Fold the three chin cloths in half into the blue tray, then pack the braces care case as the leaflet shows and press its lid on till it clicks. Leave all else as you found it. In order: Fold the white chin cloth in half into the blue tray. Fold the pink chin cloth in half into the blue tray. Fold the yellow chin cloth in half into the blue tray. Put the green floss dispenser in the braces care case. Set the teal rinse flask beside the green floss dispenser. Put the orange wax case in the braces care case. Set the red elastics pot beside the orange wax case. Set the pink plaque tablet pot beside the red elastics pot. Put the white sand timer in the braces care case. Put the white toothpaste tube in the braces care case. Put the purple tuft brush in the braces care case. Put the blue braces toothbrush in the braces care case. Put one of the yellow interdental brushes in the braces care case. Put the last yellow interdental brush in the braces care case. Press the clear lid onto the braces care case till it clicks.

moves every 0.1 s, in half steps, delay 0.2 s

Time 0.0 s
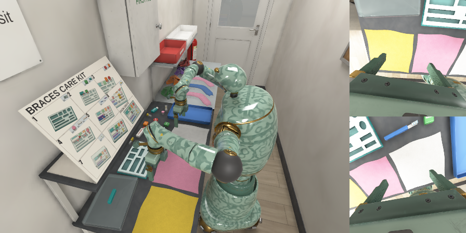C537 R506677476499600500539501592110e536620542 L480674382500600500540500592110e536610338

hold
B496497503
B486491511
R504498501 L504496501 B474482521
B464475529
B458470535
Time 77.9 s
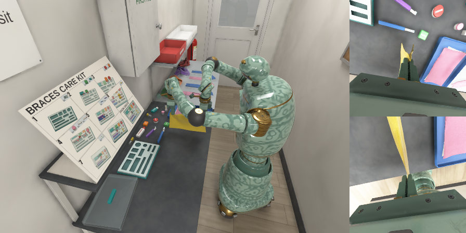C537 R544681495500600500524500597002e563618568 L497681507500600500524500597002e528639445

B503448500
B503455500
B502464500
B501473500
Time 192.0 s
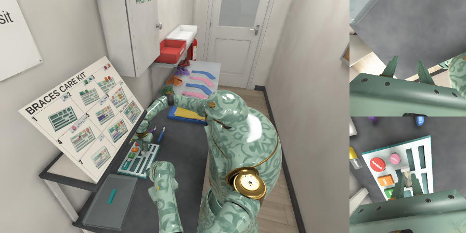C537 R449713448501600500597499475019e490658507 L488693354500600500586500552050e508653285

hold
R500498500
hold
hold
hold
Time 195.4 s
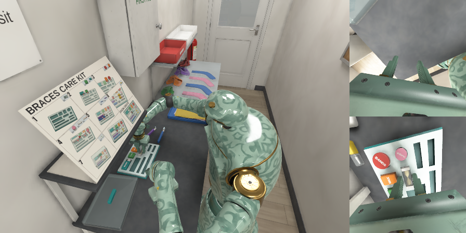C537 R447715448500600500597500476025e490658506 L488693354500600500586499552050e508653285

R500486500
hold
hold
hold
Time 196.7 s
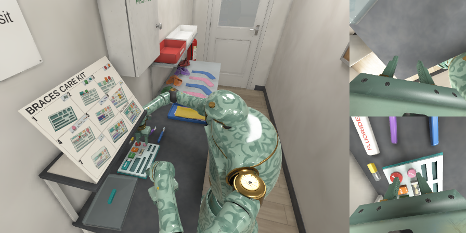C537 R447711466500600500596500473044e500655518 L488693354500600500586499552050e508653285

R479494570500508500500
R477492564500508500500
R478492556502506500500
R479492546502504502500
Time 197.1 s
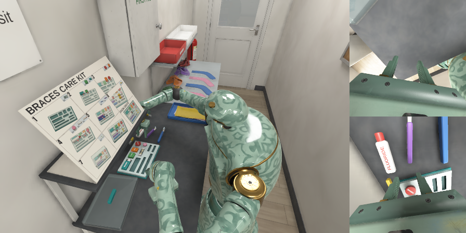C537 R443710482500600499595499468044e504654522 L488693354500600500586499552050e508653285

R485494532500504502500
R493496516
R499498504
hold
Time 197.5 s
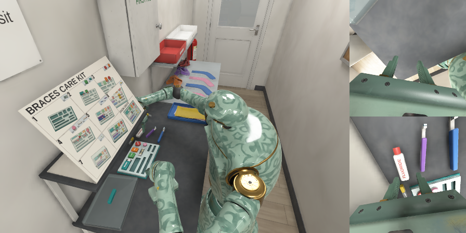C537 R439709491500600499593500464044e504653522 L488693354500600500586500552050e508653285

hold
R500500502
R499504506
R500506508
R500506510
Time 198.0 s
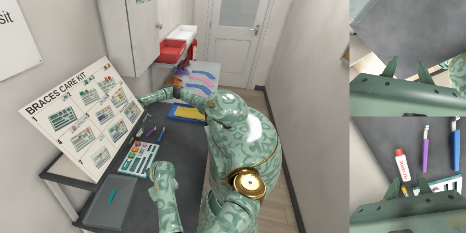C537 R439710491500600499593500464044e505653522 L488693354500600500586499552050e508653285

R500504508502500500500
R500506508
R499508506500498500500
R499508506
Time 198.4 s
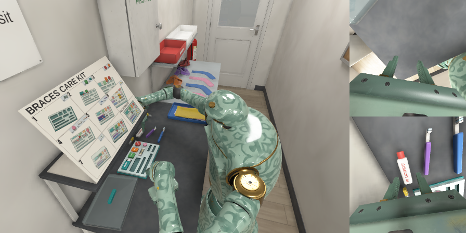C537 R438711493500600500593500464044e505653523 L488693354500600500586499552050e508653285

R499506506
R501508506
R501510504
R500510502
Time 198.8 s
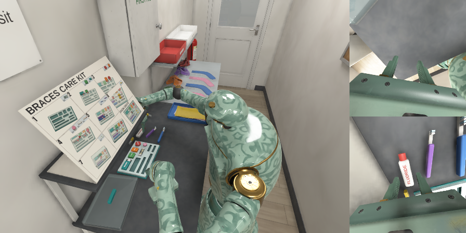C537 R438713494500600500594500465044e505654523 L488693354500600500586499552050e508653285

R500510500
R502510500
R502510502
R502510502
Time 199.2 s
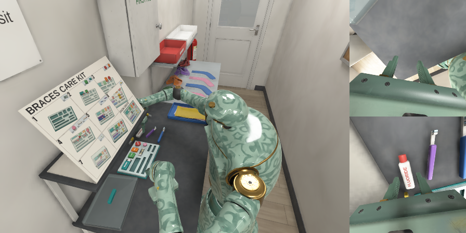C537 R438716495500600500594500465044e505655523 L488693354500600500586499552050e508653285

R500510500
R500510500
R502508500
R502504500
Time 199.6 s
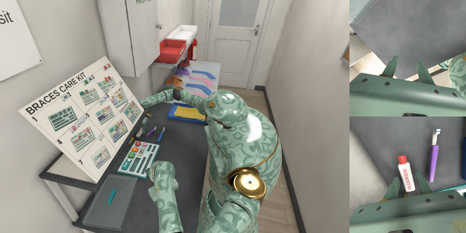C537 R438718495500600500594500465044e505656522 L488693354500600500586499552050e508653285

hold
hold
R500498500502500500497
hold
R502498500500500500497
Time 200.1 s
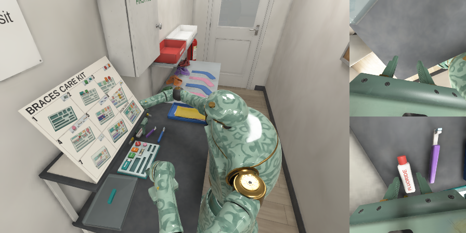C537 R438719495500600500594500465041e505656522 L488693354500600500586499552050e508653285

hold
R502498500500500500497
hold
R500500500500500500497
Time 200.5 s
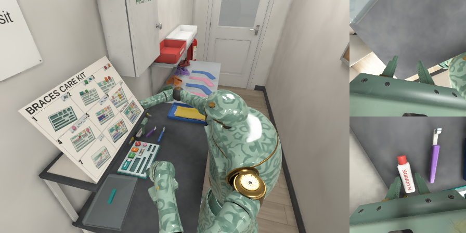C537 R438719495500600500594500465035e505656522 L488693354500600500586499552050e508653285

hold
R500498500500500500497
R502498500
R502498500500500500497
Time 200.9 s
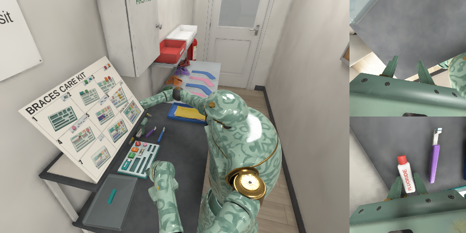C537 R438719495500600500594500465029e505656522 L488693354500600500586499552050e508653285

hold
R500500500500500500497
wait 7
R502482502
R506466501500498500500
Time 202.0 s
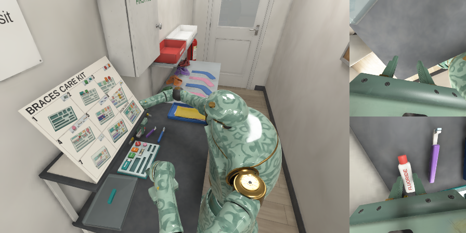C537 R438719495501600500594500465027e505656522 L488693354500600500586499552050e508653285

R512460497498498502500
R521464493498498502500
R536476480500496500500
R551490464
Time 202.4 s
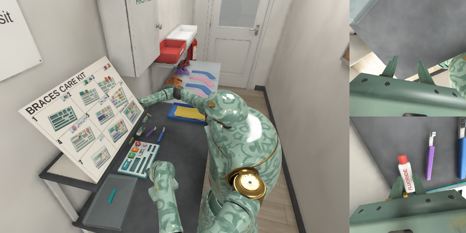C537 R440712494499600500594500466027e507653524 L488693354500600500586499552050e508653285

R563498449500496500500
R569500440500494500500
R560500436500494498500
R543500433
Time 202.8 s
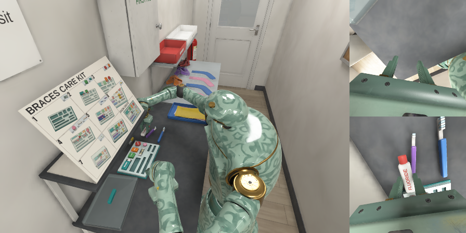C537 R451710486499600500595501469027e512653528 L488693354500600500586499552050e508653285

R527504428500496498500
R516504425500494498500
R507504423
R501506420500496500500
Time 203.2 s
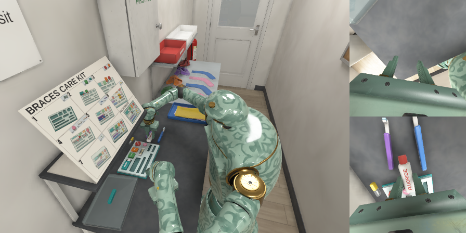C537 R459711471500600501596500473027e506655524 L488693354500600500586499552050e508653285

R493504422
R485500423
R481498424
R481500424
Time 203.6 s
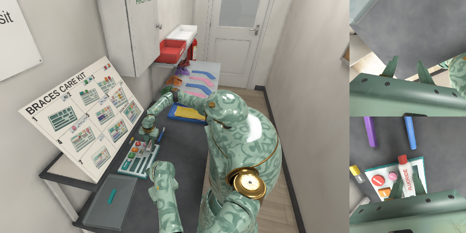C537 R459712454500600501597500475027e495657513 L488693354500600500586500552050e508653285

R479500425
R477498425
R474498428
R468500431
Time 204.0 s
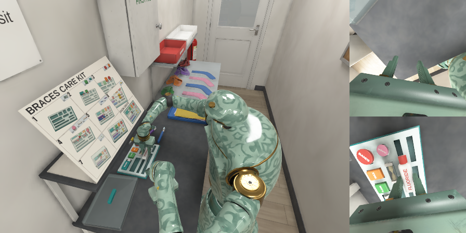C537 R454712437500600501597500475027e486658499 L488693354500600500586500552050e508653285

R461502445
R457502462
R459502482
R467500497
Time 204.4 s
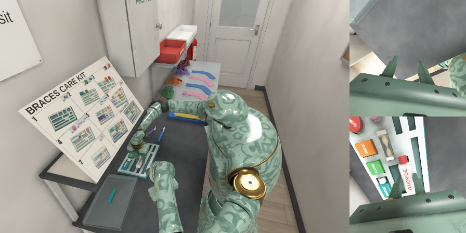C537 R446713424501600501597500475027e480658486 L488693354500600500586500552050e508653285

R482498502
hold
hold
R500500502
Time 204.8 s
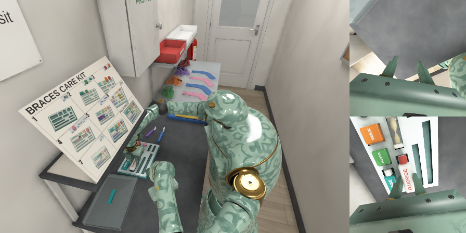C537 R441713422500600500597500475027e479657484 L488693354500600500586499552050e508653285

R498504502
R498506500
R498506500
R500504500
R502504500
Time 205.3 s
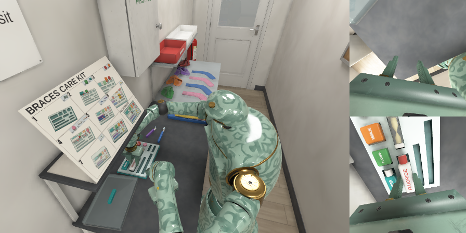C537 R440714423500600500597500475027e479658484 L488693354500600500586499552050e508653285

R502504500
R502504500
R500506502
R500506502
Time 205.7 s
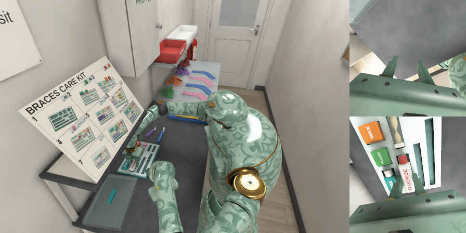C537 R440715423500600500597500475027e479659483 L488693354500600500586499552050e508653285

R500506500
R502504500
R502504500
R502504500
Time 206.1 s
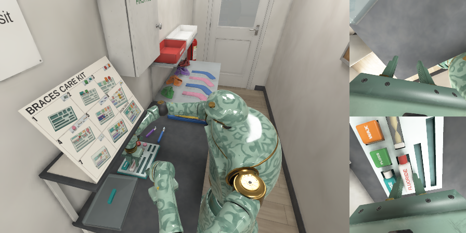C537 R440717423500600500597500475027e479659483 L488693354500600500586499552050e508653285

R502498500
hold
hold
hold
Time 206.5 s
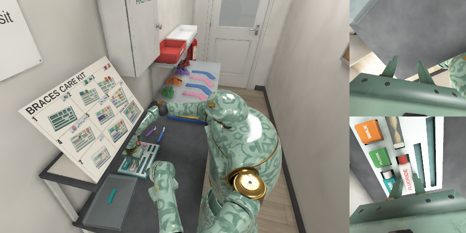C537 R440717423500600500597500475027e479659483 L488693354500600500586499552050e508654285

hold
hold
R500498500500500500506
hold
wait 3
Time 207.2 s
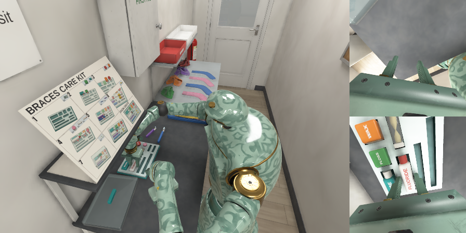C537 R440717423500600500597500475033e479659483 L488693354500600500586499552050e508653285

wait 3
R502490502
R502480502
R502476502
R502478500
R502486500
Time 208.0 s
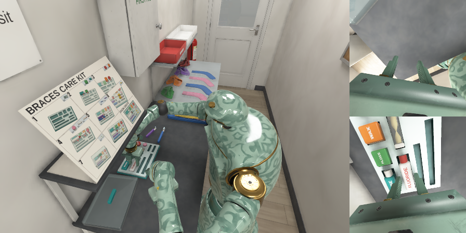C537 R440713423500600500597500475033e479657484 L488693354500600500586499552050e508653285

hold
R500498502
hold
R502498502500500500497
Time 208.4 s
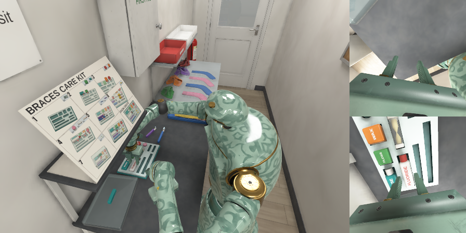C537 R440712423500600500597500475033e479656484 L488693354500600500586499552050e508653285

R505500513
R508500529
R512500546498502500500
R515498560500504500500
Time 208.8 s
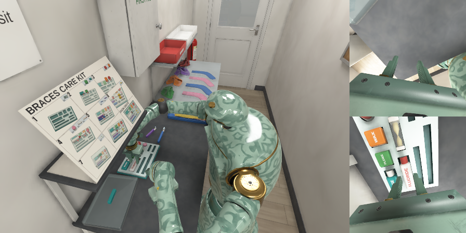C537 R441712427500600500597500475030e480656487 L488693354500600500586499552050e508653285

R518498572500506500500
R519498578500506500500
R520500582500506500500
R518498582
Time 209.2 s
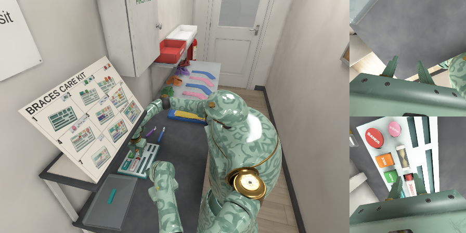C537 R444712441500600500596500471030e486656500 L488693354500600500586499552050e508654285

R518498582500504500500
R518498580500506498500
R518498580500508498500
R516498581502510500500
